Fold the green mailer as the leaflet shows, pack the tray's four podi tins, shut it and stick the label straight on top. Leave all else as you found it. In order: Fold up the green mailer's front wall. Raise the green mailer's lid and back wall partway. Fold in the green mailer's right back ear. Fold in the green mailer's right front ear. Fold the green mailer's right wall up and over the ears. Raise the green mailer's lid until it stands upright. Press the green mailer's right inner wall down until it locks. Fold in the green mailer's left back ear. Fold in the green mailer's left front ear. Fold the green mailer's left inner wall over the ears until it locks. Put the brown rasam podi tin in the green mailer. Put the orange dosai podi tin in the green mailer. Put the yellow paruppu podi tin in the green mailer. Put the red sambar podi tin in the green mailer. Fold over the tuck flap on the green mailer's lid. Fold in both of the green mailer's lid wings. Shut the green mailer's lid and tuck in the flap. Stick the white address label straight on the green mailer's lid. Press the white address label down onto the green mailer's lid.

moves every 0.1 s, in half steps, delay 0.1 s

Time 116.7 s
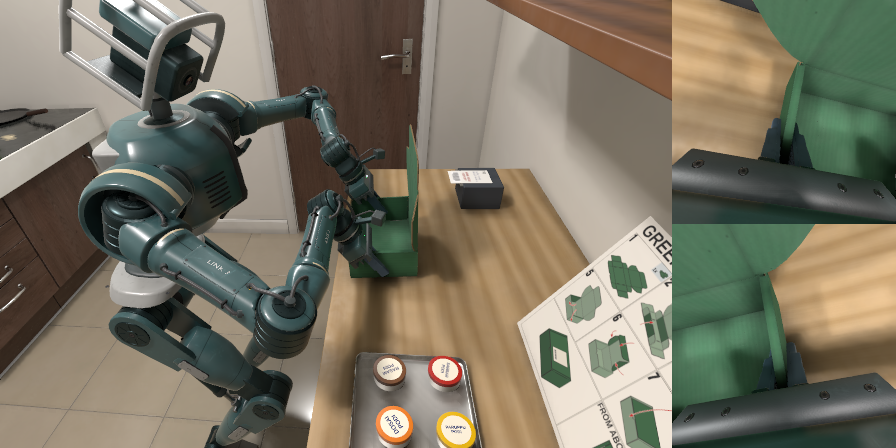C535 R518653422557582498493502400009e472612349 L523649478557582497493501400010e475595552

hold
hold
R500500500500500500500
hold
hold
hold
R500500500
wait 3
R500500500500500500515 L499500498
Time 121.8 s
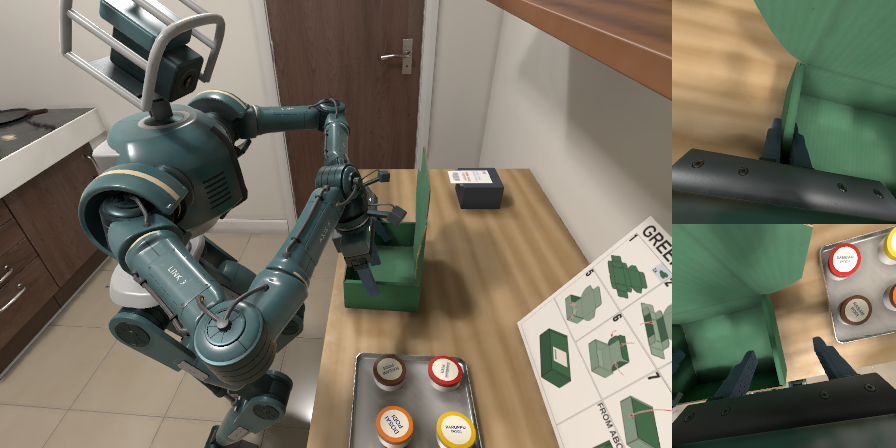C535 R509632393527596496488500401078e460598330 L523652452557582493488500401013e488598530

R500500500 L500500500
L498494501
L488462503
L476424507
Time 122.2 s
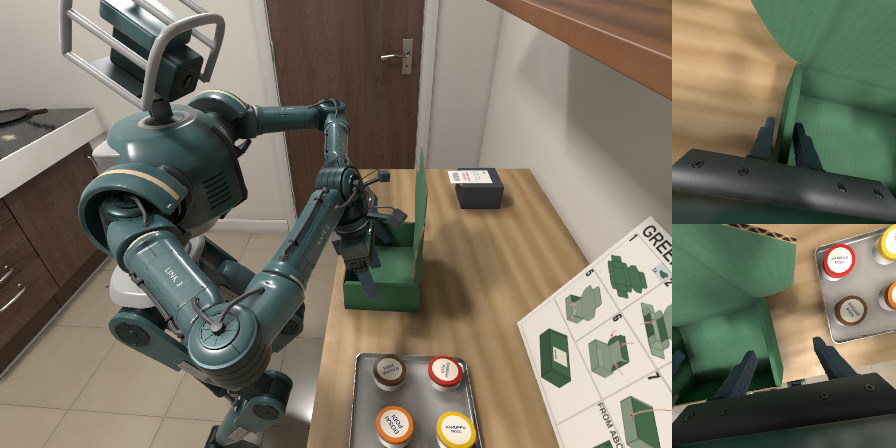C535 R509632391527596496487500401078e460598329 L523651452557582493488500401026e488598530

L468406514498504501500
L472412526498510504500e484452540
L487444557496528512500e453468587
L499474588493546519500e417486628
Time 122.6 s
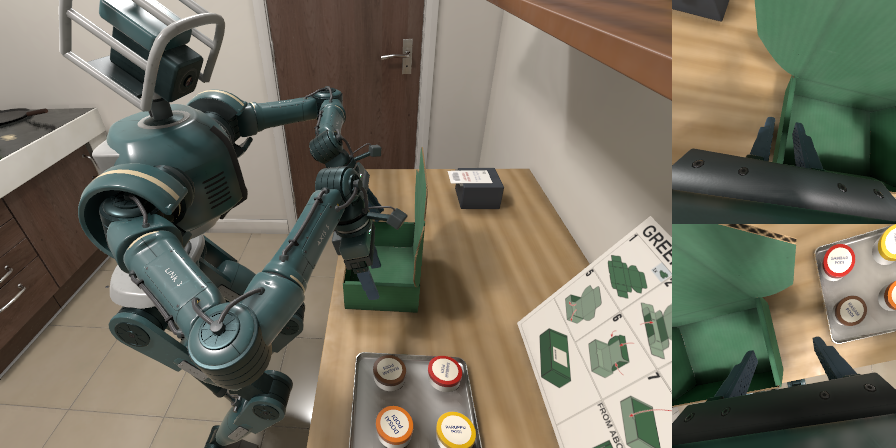C535 R509632391527596496487500401078e460598329 L518634455556583490484499401026e486590535

L507496606490554521500
L509500607488556522500
L508500608488558522500
L505500608490558521500
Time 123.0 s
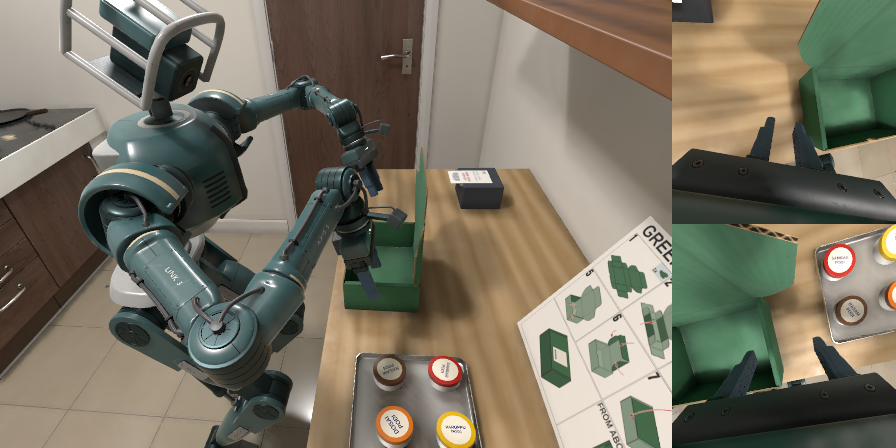C535 R509632391527596496487500401078e460598329 L518631476534588469451488414026e467589560

L506500609490558521500
L505500600490556521500
L502500564495538513500
hold
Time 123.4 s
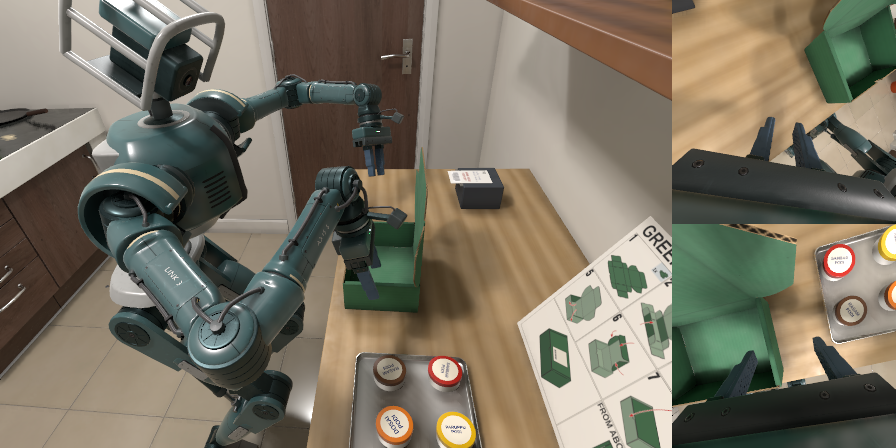C535 R509632391527596496487500401078e460598329 L519631499503588453424472441026e457591567

L497500499
hold
L500502500500500500500
hold
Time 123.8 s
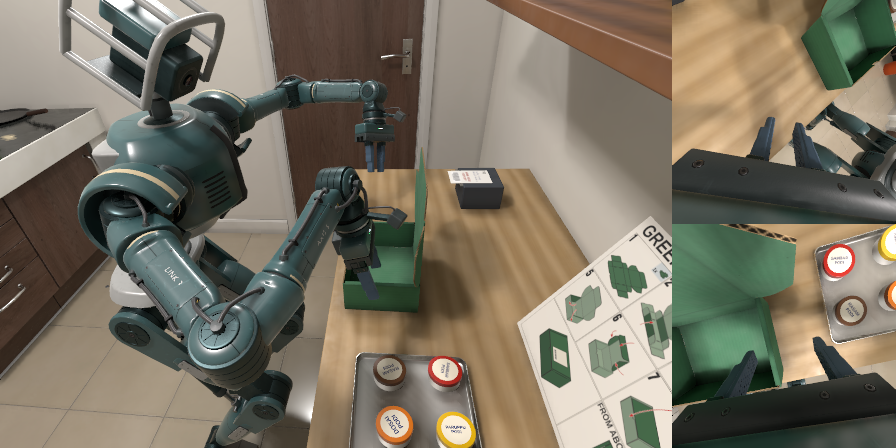C535 R509632391527596496487500401078e460598329 L519631502498588453421470446026e457591567

R499500498
R497500499
hold
hold
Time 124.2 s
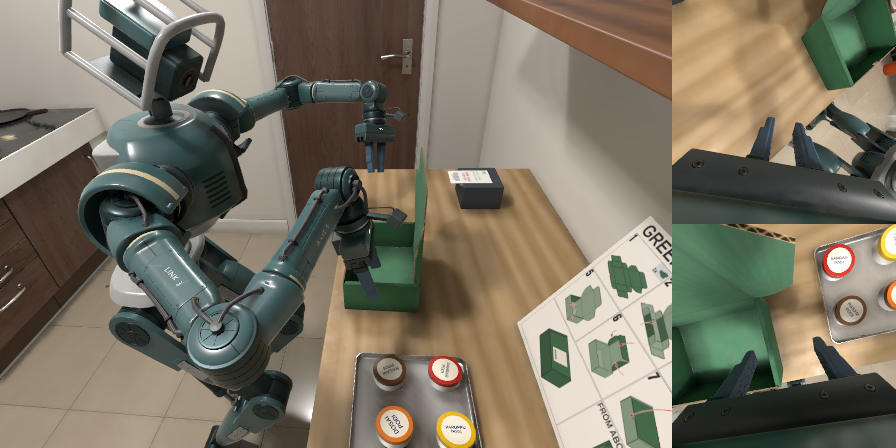C535 R509632391527596496487500401078e459598329 L519631502498588453421470447026e457591567

hold
R500496500 L500496500e498492501
R500484500e499484498 L500484500e500480500
R500470500e499470498 L500470500e500466500
R500456500e499458498 L500456500e500456500
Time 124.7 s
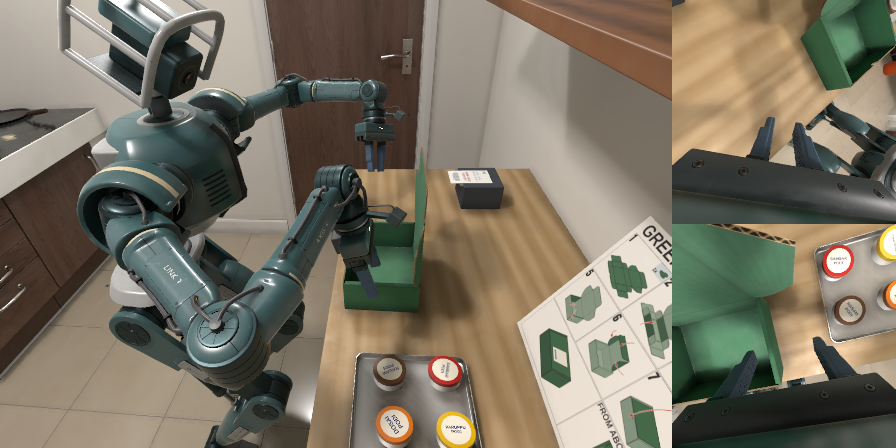C535 R509631391527596496487500401078e459597329 L519630501498588453421470447026e457589567

R500446500e500450500 L500446500e500450500
R500442500e502448499 L500442500e502450499
R500452500e500456500 L500454500e502458499
R500460500e500460500 L500460500e500462500
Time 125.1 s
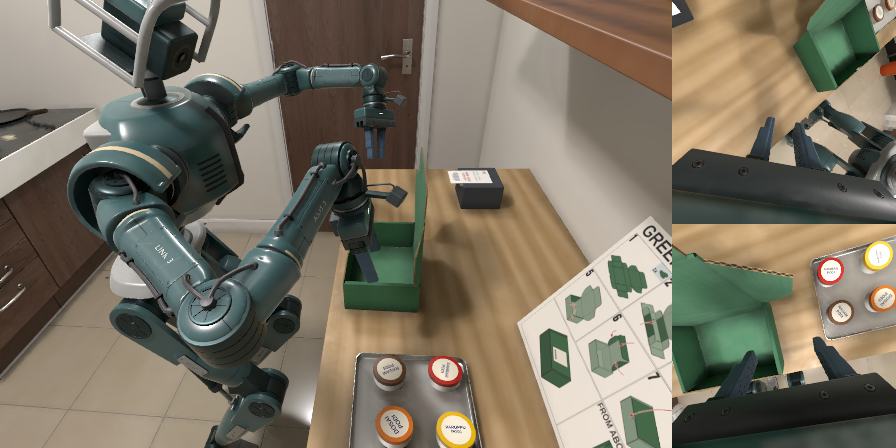C535 R509620391528596496487500401078e460586329 L519619501498588453421470447026e457579567

R500460500e500458500 L500460500e500458500
R500464500e499462498 L500462500e500460500
R500462500e499462498 L500460500e500460500
R500462500e499462498 L500462500e500460500
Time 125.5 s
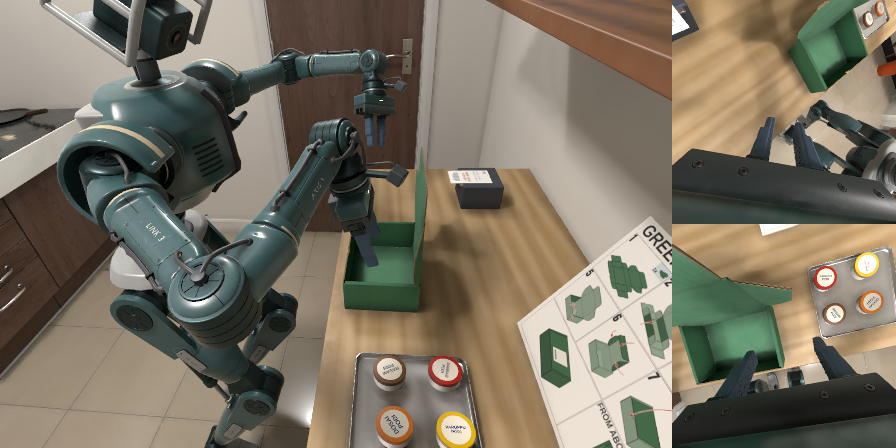C535 R509611391527596496487500401078e460578329 L519610501498588453421470447026e457570567

R500470500e497464499 L500470500e500464500
R500486500e497478499 L500486500e499478503
R500496500 L500496500e500490500
hold
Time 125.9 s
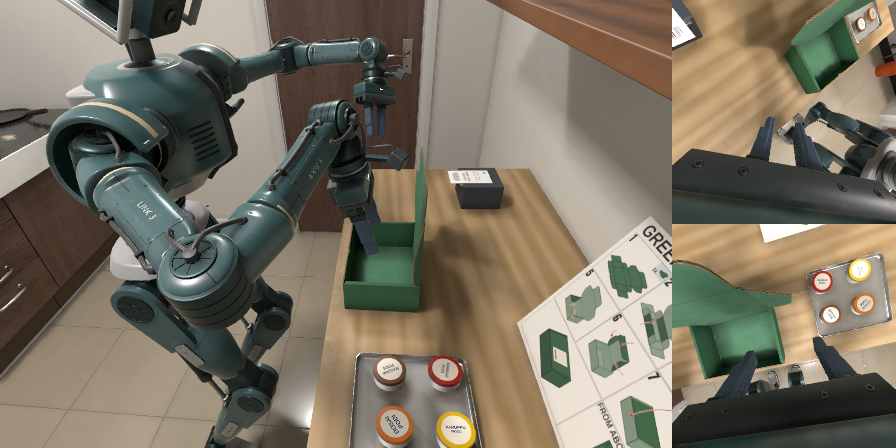C535 R509605391527596496487500401078e459571329 L519604501498588453421470447026e457563567

hold
hold
hold
B499496495
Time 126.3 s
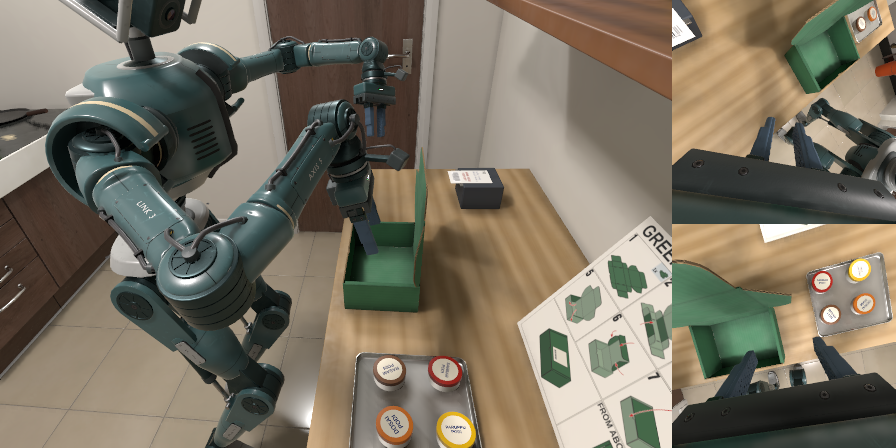C535 R509605391527596496487500401078e459571329 L519604501498588453421470447026e457563567

B496489485
B494481475
B493479471
B494482476
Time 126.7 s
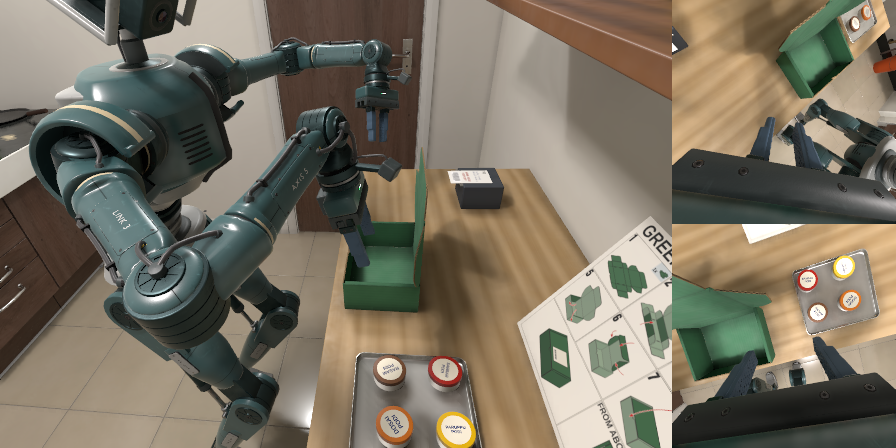C535 R504605381527596495482500402078e453571323 L519604490496588453418470451026e460563561

B497491487
hold
hold
hold
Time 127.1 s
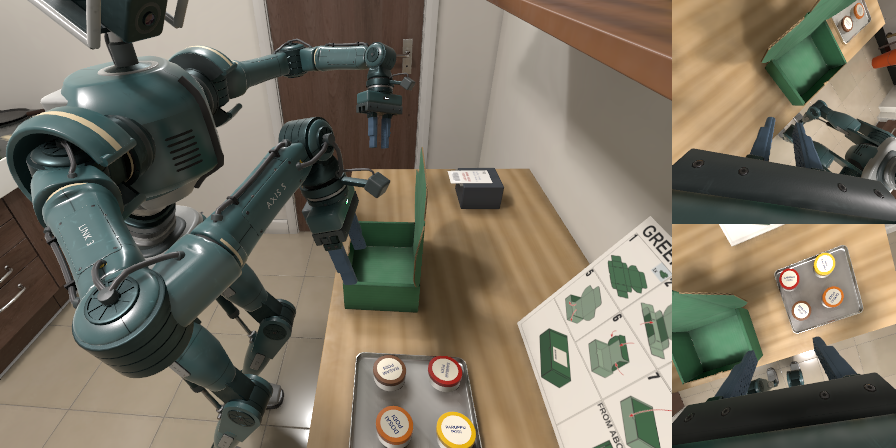C535 R500605374527596494479500402078e445571316 L519604483494588453417470453026e463563553

hold
hold
hold
R512542478500504500500
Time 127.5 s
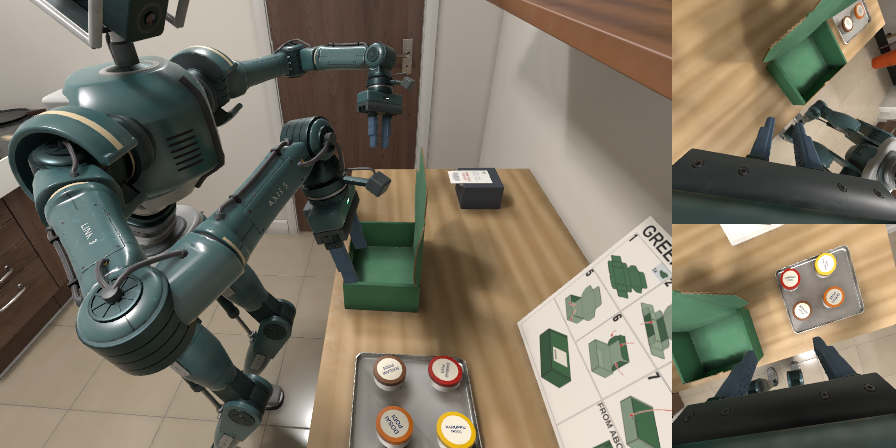C535 R500605374527596494479500402078e446571316 L519604483494588453417470453026e463563554

R523584456500506500500
R528604445500508500500
R531602446500508500500
R529600447500508500500
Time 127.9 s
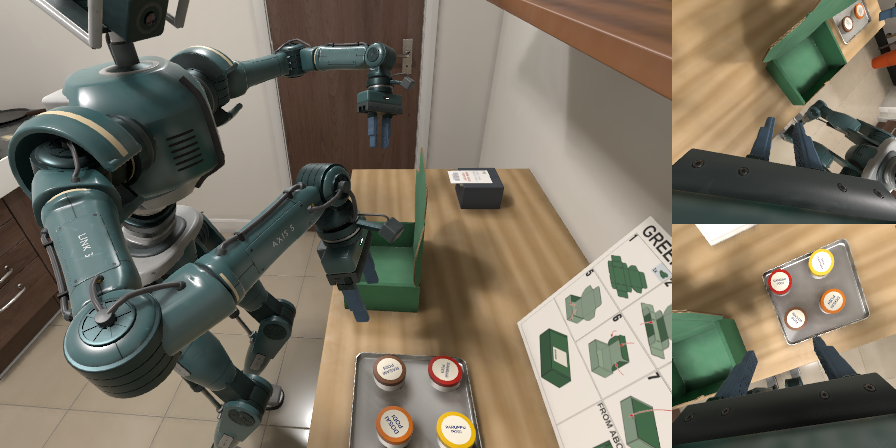C535 R505622365527596493474500403078e441576314 L519604483494588453417470453026e463563554

R527594451500506500500
R515566468
R507536488499502498500
R502512499
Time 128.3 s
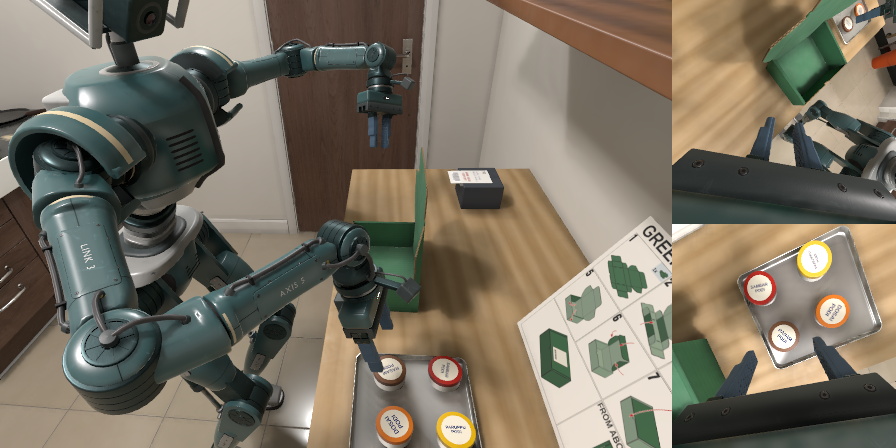C535 R510638357526596492471500404078e438583313 L519604483494588453417470453026e463563554

hold
hold
R504524499e505502504
R510546501
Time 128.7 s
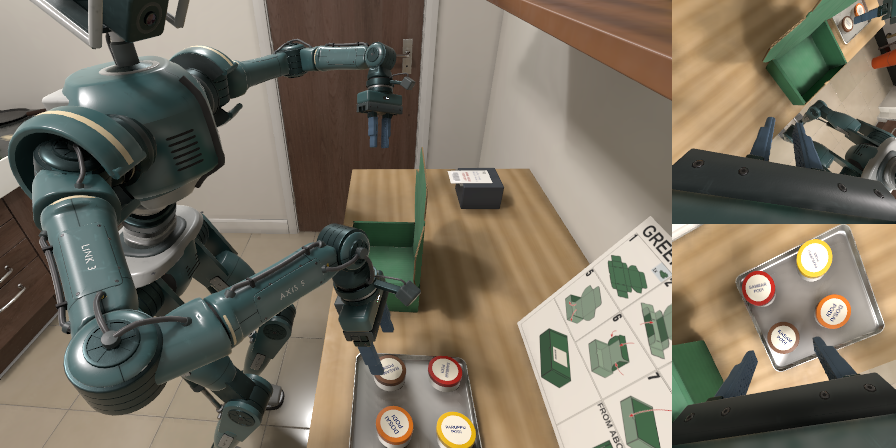C535 R510640357527596492470500405078e438584314 L519604483494588453417470453026e463563554

R510554501
R509548499
R508542497
R506534498
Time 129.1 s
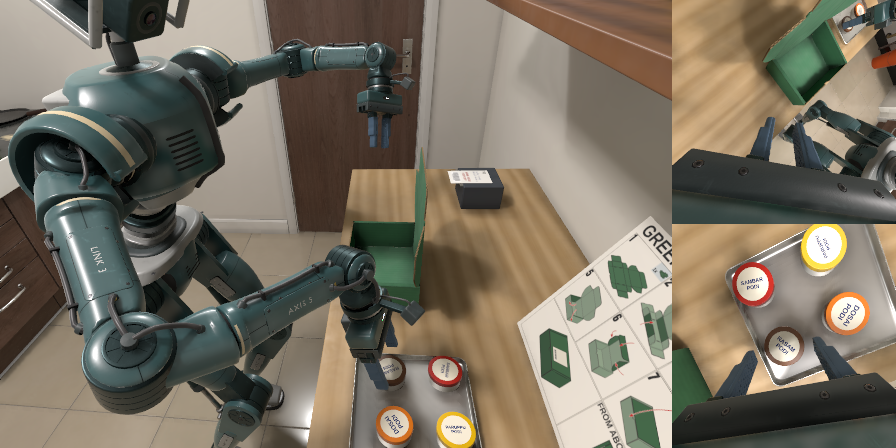C535 R513650357526596492470500405078e439587316 L519604483494588453417470453026e463563554

R503520498
hold
hold
R498500501500500500494
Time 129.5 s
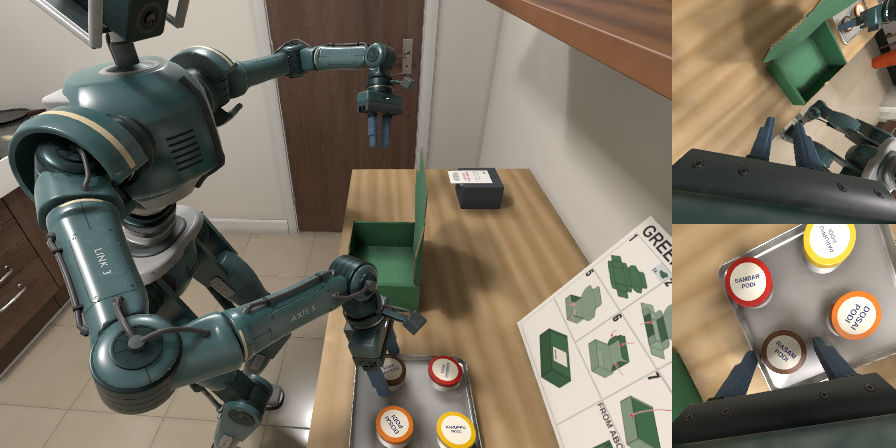C535 R513654357527596492470500405078e439589317 L519604483494588453417470453026e463563554

R500500500
R500500500500500500494
R500500500500500500494
R500500500500500500494
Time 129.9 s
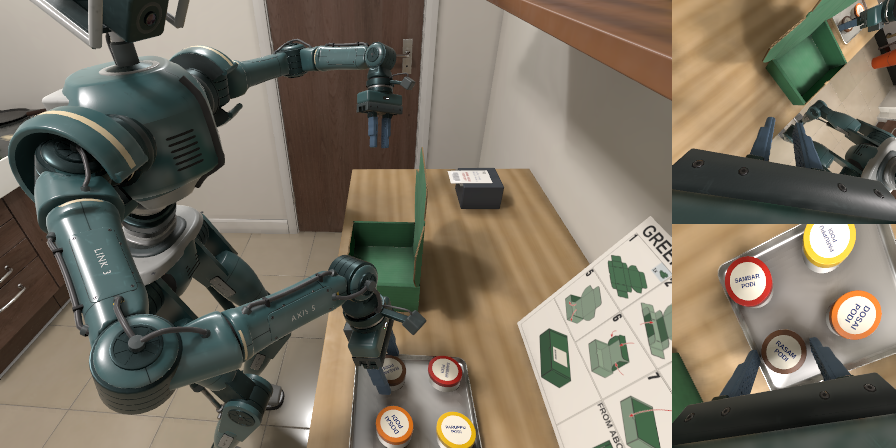C535 R513654357527596492470500405066e439589317 L519604483494588453417470453026e463563554

R500500500500500500494
R500500500500500500494
R500500500500500500494
R500500500500500500494
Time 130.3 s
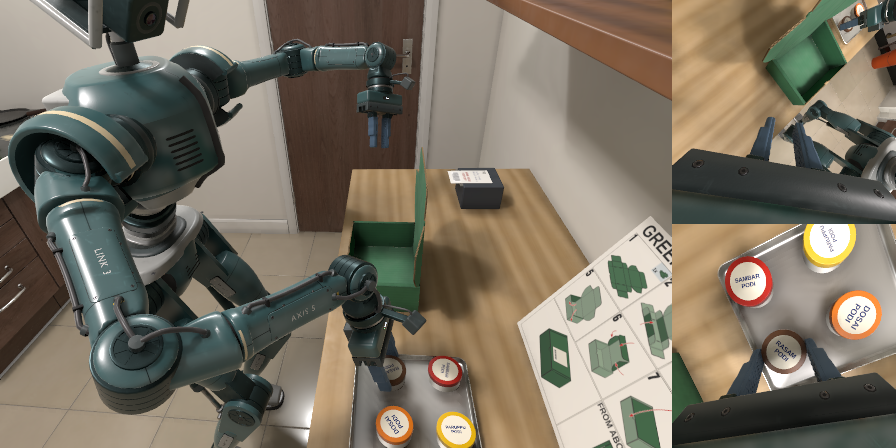C535 R513654357527596492470500405057e439589317 L519604483494588453417470453026e463563554

hold
R500500500500500500494
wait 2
R497460502
R493422507
R492408532500496500500
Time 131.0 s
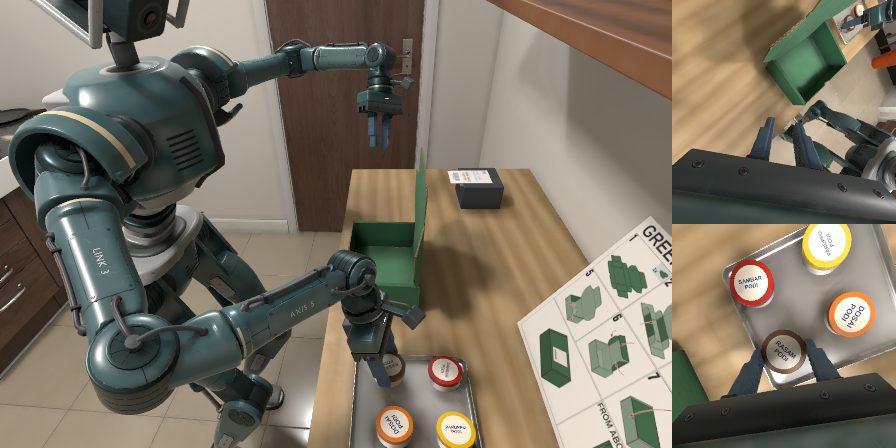C535 R513649357527596492470500405056e439588316 L520604483494588453417470453026e463563554

R494420562501490502500e531472510
R498434593500488500500
R499446609498486501500
R502454617498484501500
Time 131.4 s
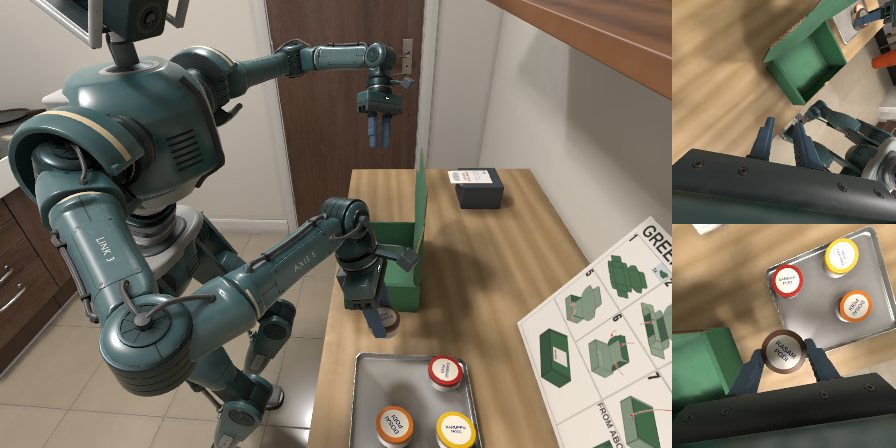C535 R511633372527596493477500403056e444582318 L519604483494588453417470453026e463563554

R507458621500484500500
R512470622500482500500e569494577
R519480625501482502500e566490583
R525494623502482499500
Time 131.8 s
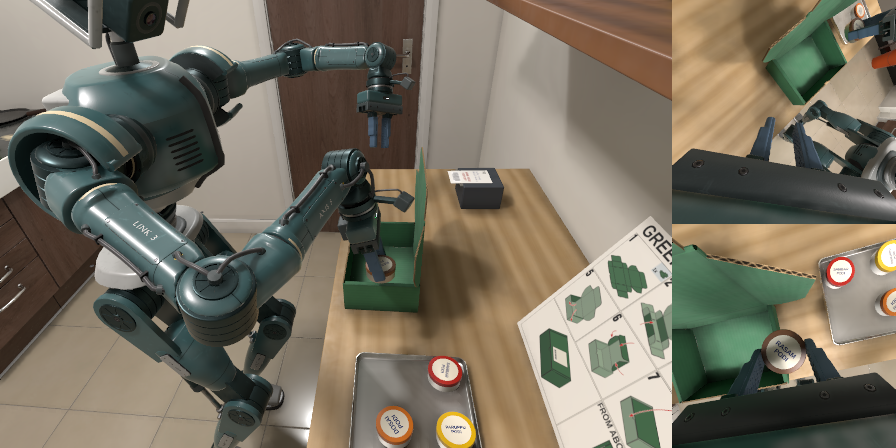C535 R513625397527596496490499401056e459582332 L519604483494588453417470453026e463563554

R529506622502482499500
R533518620502482499500
R534528615502482499500
R532550587502486499500
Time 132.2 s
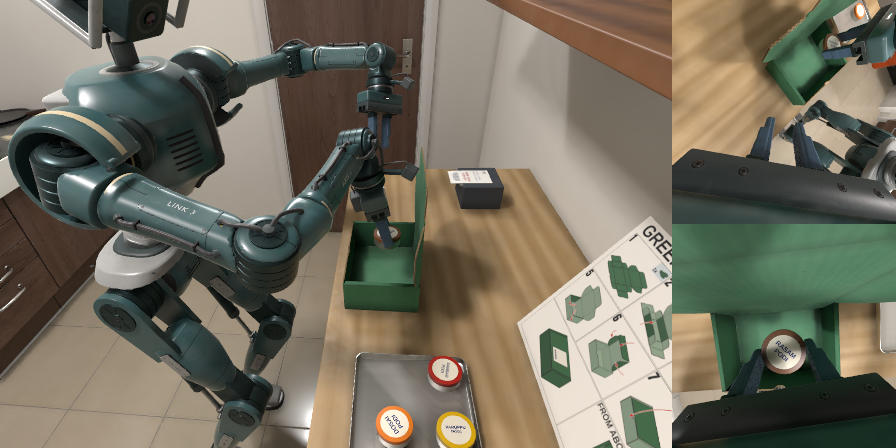C535 R519627423527596500502499400056e470582353 L519604483494588453417470453026e463563554

R532572558502490499500
R530586526e497528538
R526588507
R518576498
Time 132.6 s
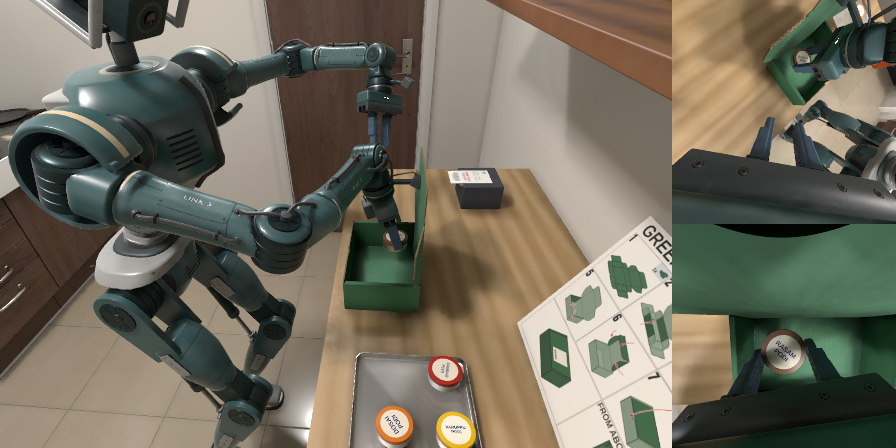C535 R525642434527596502508500400056e472587368 L519604483494588453417470453026e463563554

R509560496
R503542498
R502528499
R500512500
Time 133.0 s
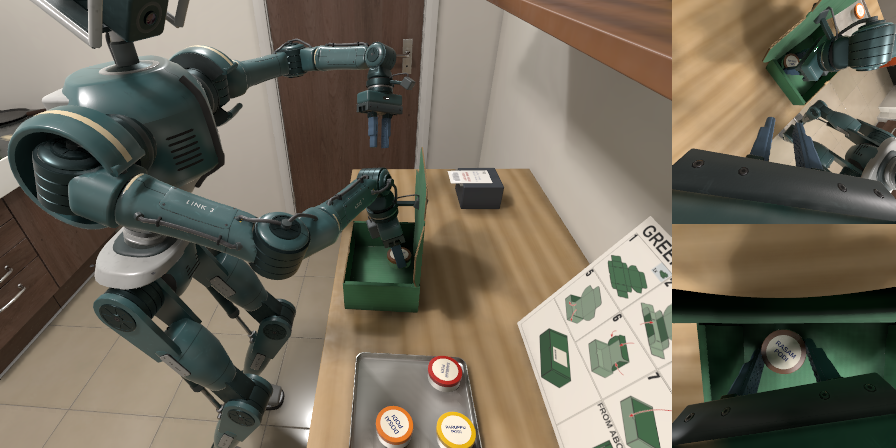C535 R527654434527596502508500400056e470592371 L519604483494588453417470453026e463563554

hold
hold
R499504498500500500510
hold
hold
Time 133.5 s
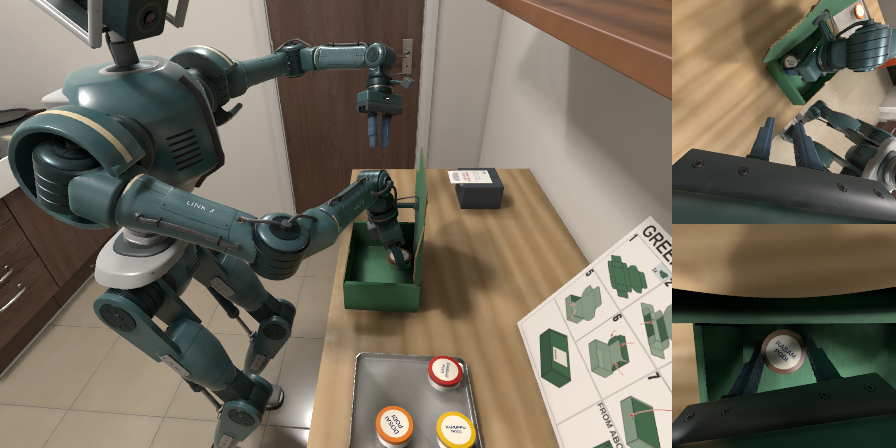C535 R527655434528596502508500400060e470593371 L519604483494588453417470453026e463563554

hold
R493480500
R480444499
R473416499
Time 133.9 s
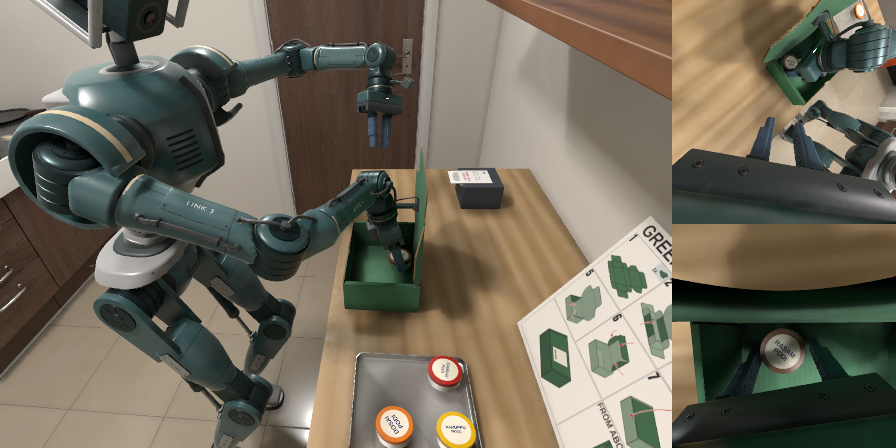C535 R527654434527596502508500400066e470593370 L519604483494588453417470453026e463563554

R471410496e512460471
R472422476500502500503
R473444439500508500500
R475470406500512500505
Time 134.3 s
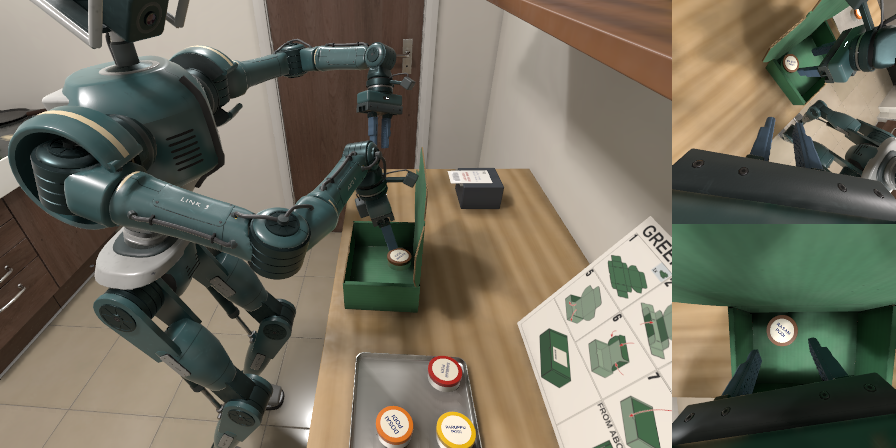C535 R521636432528596502508500400066e472586363 L519604483494588453417470453026e463563554

R481488385500512500500
R483502381498512501509
R485504377498514501500e451494405
R486504379501514502500e447490410
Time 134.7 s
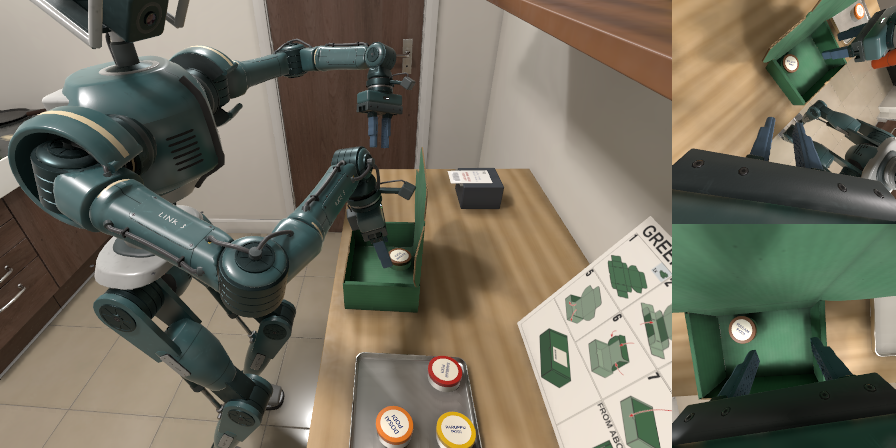C535 R516632410528596500499500400075e465585343 L519604483494588453417470453026e463563554

R487504376500514500500e440490415
R485508380498514501503e436492423
R486506379498514501500e433488429
R488508378500514500500e433486436
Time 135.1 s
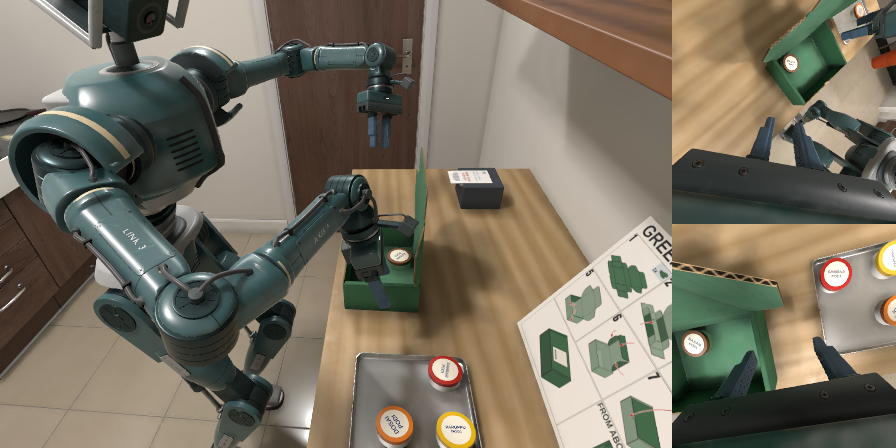C535 R513633384528596497489500401078e452583325 L519604483494588453417470453026e463563554

R489508380500512500500
R488510378498512501500
R488510378498514501500
R489510380501514502500
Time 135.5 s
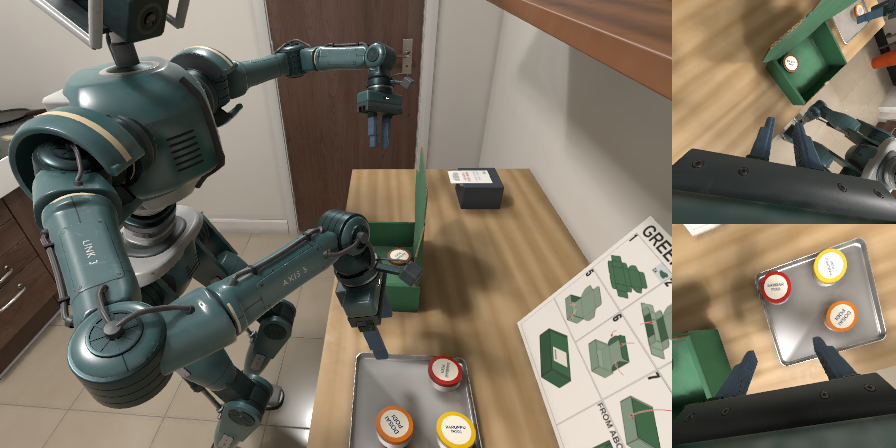C535 R511635358528596494480500402078e438580313 L519604483494588453417470453026e463563554

R489512380501512502500
R491514405500510500500
R495518453
R499514491
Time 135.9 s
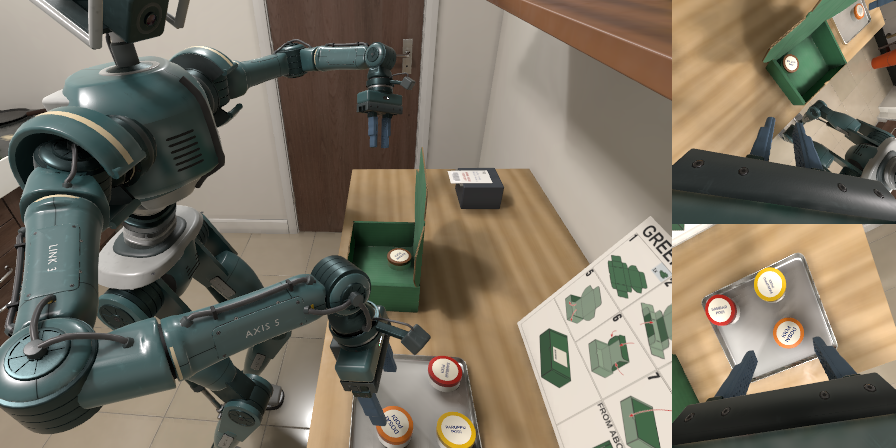C535 R509637334526596493471501404078e426578306 L519604483494588453417470453026e463563554

R501508502
hold
hold
hold
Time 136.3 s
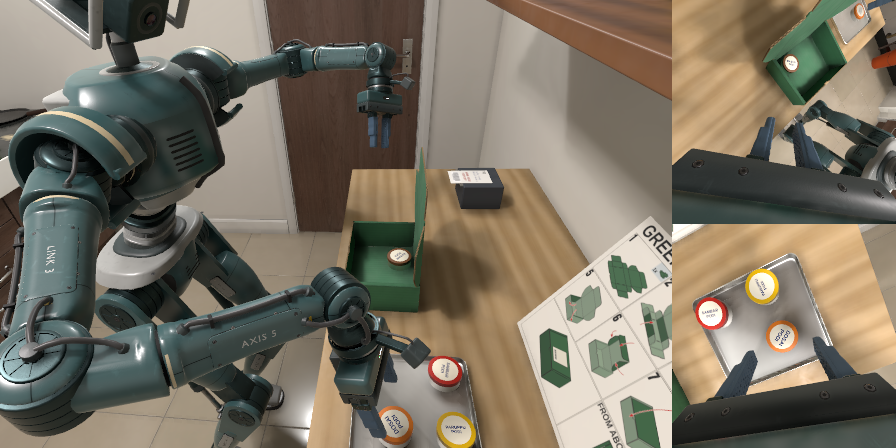C535 R509639332527596492470500405078e426579306 L519604483494588453417470453026e463563554

hold
R508522502
R516546499e519512511
R516554499
R515546497
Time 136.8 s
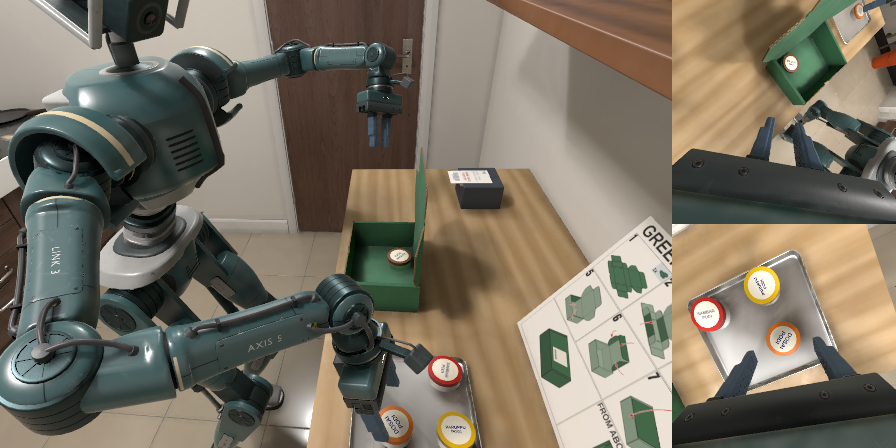C535 R510644333526596492470500404078e427580308 L519604483494588453417470453026e463563554

R509542499
R508536497
R504522499
hold
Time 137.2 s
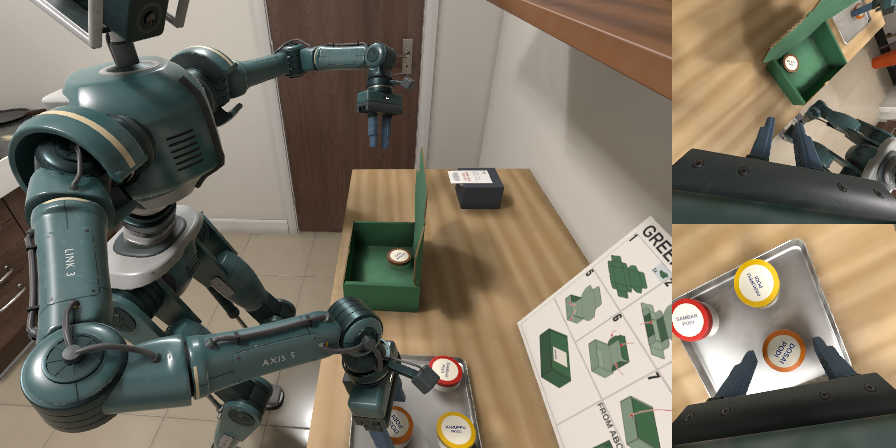C535 R513653332526596492470500405078e430584310 L519604483494588453417470453026e463563554

hold
R500498500500500500494
hold
R500500500500500500494
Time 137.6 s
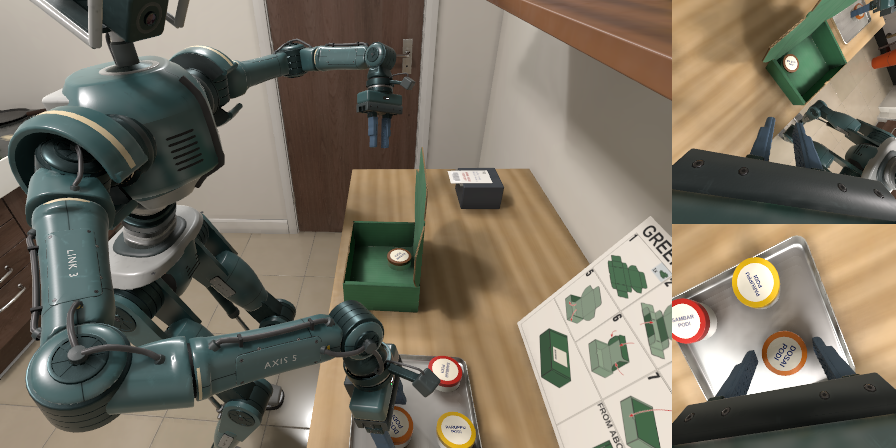C535 R513654332527596492470500405072e430584310 L519604483494588453417470453026e463563554

hold
R500500500500500500494
hold
R500500500500500500494
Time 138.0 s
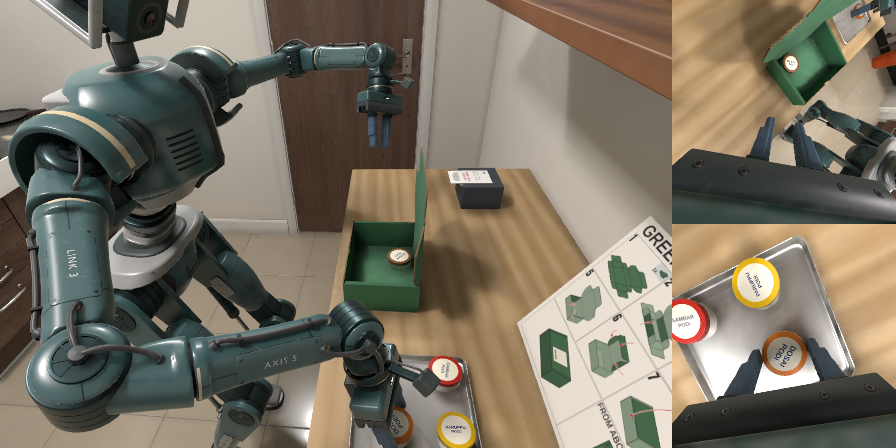C535 R513654332527596492470500405060e430584310 L519604483494588453417470453026e463563554

hold
R500500500500500500494
hold
R500500500500500500494
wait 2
R496460501
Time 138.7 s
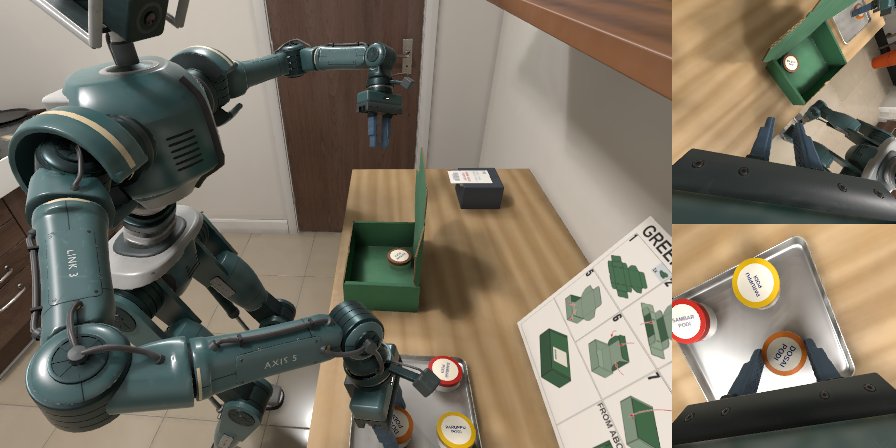C535 R513654332527596492470500405056e430584310 L519604483494588453417470453026e463563554

R493422507
R493410536500498500500
R493428572498496501500
R497444603500494500500e539488515
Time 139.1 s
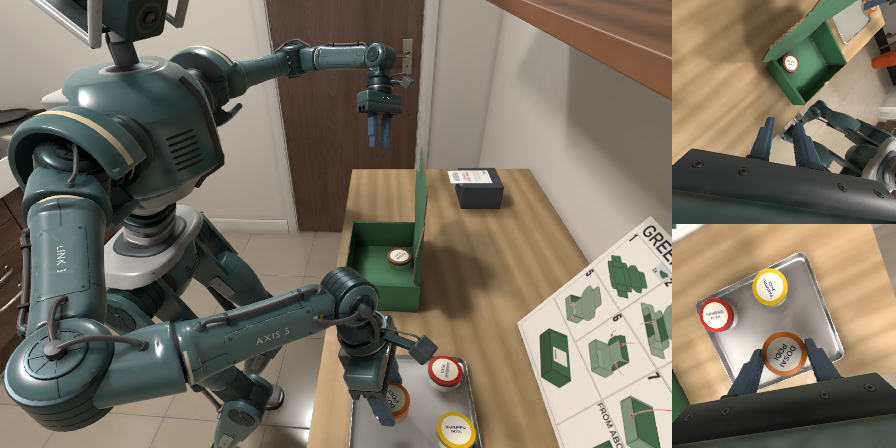C535 R511640337527596492471500404056e429580308 L519604483494588453417470453026e463563554

R498458619500494500500
R499468624500494500500
R500472625500492500500
R502472629500492500500
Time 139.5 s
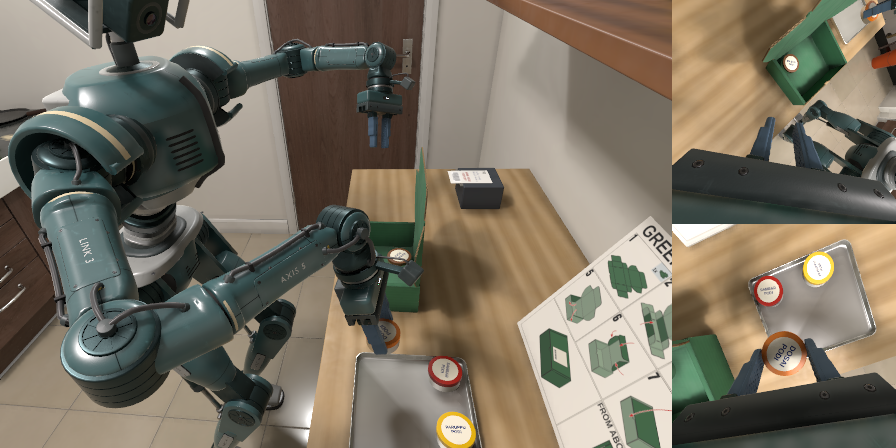C535 R511631362527596493476500403056e439580313 L519604483494588453417470453026e463563554

R502474629503492501500
R507478628502492499500e574500571
R512486625500492500500
R526502625500492500500
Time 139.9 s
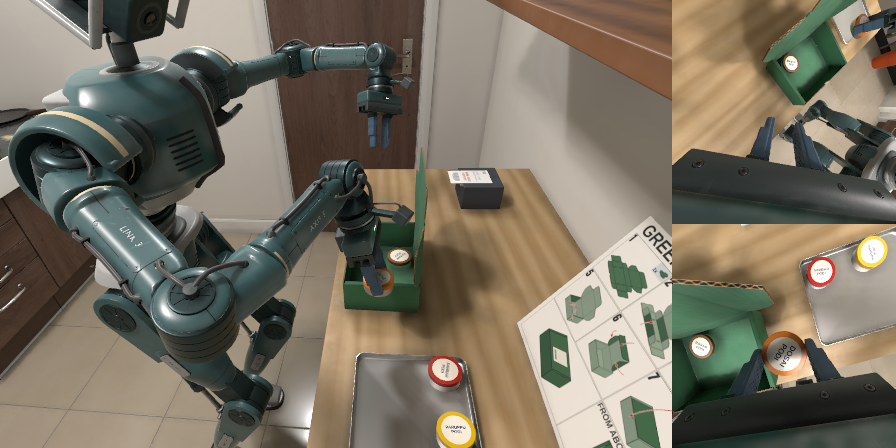C535 R511626389527596495482500402056e454581326 L519604483494588453417470453026e463563554

R538522614502492499500
R543548589502492499500
R540568560
R535584530
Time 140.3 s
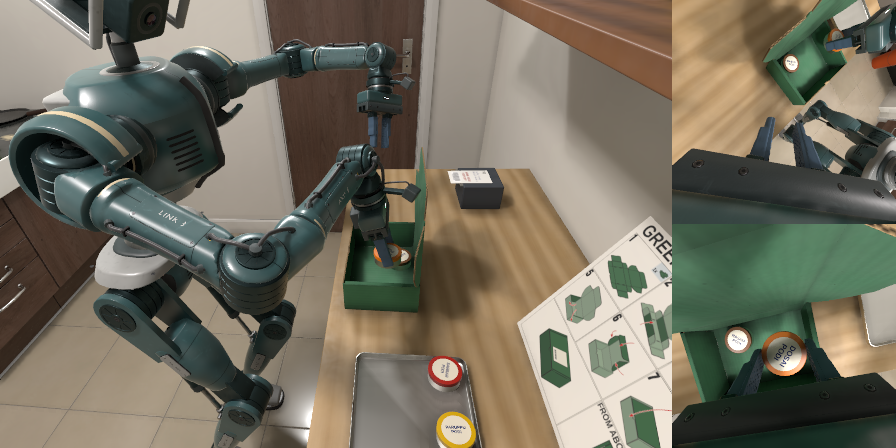C535 R519633411527596496487500401056e467584346 L519604483494588453417470453026e463563554

R530590509e499530527
R519578497
R509564496500498500500
R503544498
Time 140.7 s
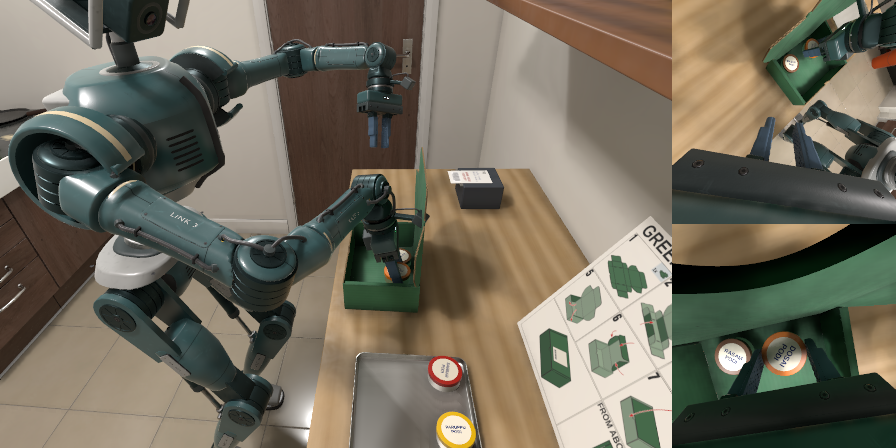C535 R524649414527596497487500401056e467590353 L519604483494588453417470453026e463563554

R501530497
R502514499
hold
hold
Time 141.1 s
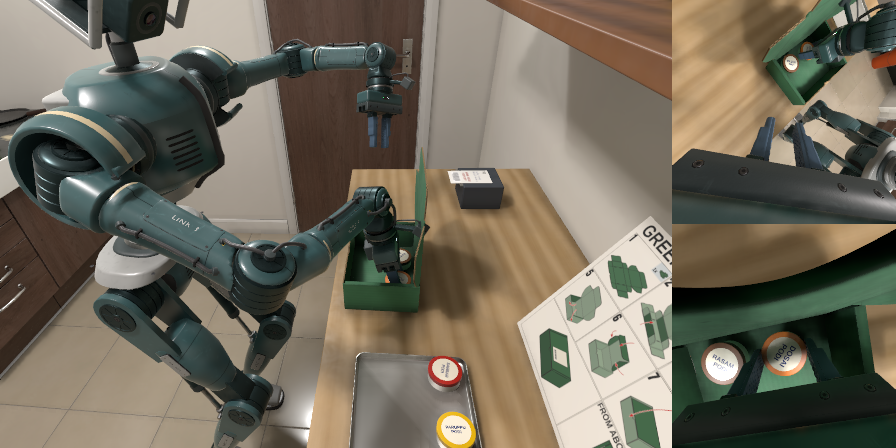C535 R525654414527596497488500401057e466593354 L519604483494588453417470453026e463563554

hold
R500500500
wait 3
R500500500500500500510
hold
hold
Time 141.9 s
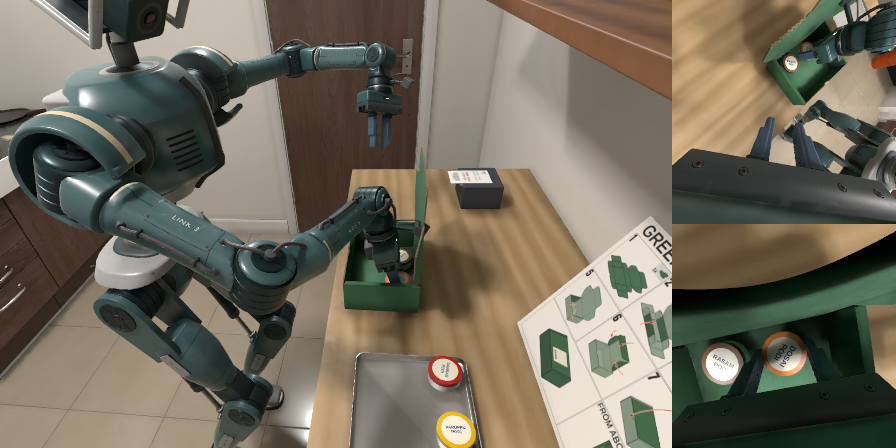C535 R525654414527596497488500401061e466593354 L519604483494588453417470453026e463563554

hold
R494488499
R483454500
R474422498
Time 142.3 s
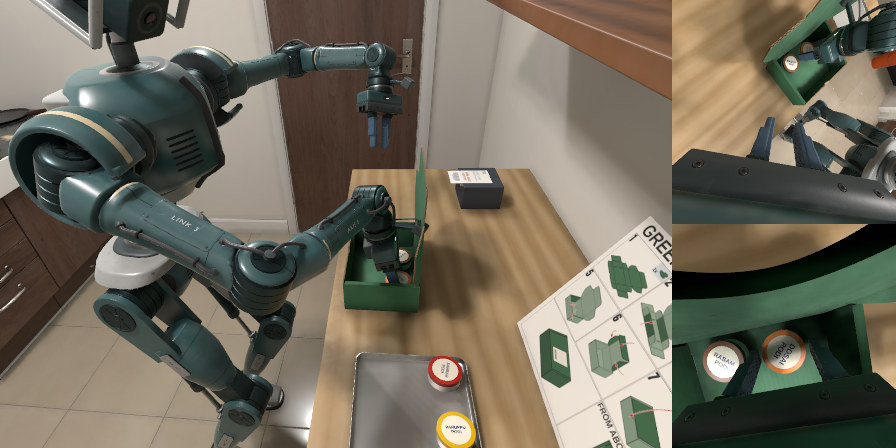C535 R524653413527596497488500401066e466593354 L519604483494588453417470453026e463563554

R469410497
R469420482500502500503
R472442444502504499500e481474440
R474466411502504499506e463478416
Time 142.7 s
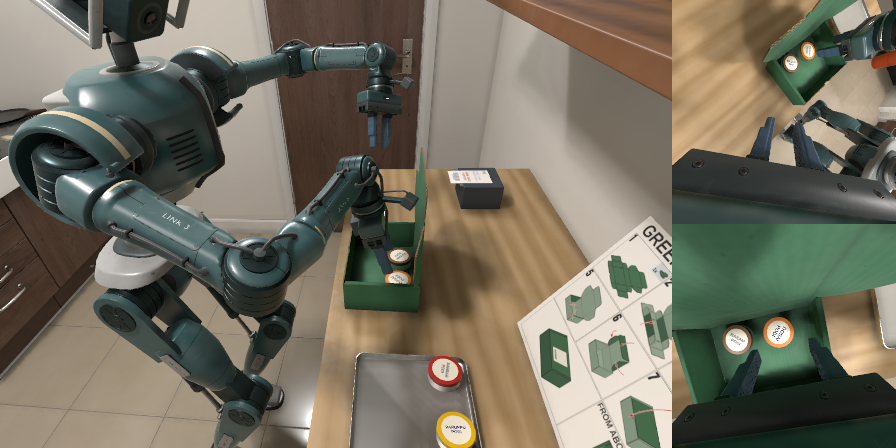C535 R517635411528596497487500401069e466587348 L519604483494588453417470453026e463563554

R478488389502506499500e447486408
R481500382502506499503e436492408
R483506379502506499500e429492415
R492506380502506499500e429488427
